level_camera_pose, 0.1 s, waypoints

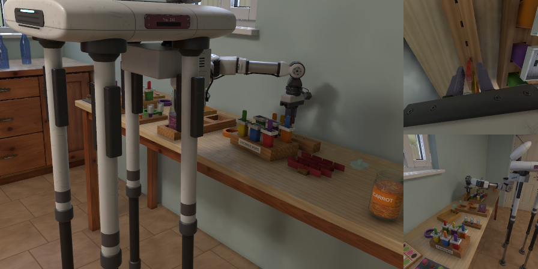R 400 449 1606, -1 100 1, -74 0 -68, 26. Base. Camera 1407, 1 31 95, 100 -4 0
R600612652499600501426500432026 B500500500

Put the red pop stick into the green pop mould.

R600614652499600501426500433026
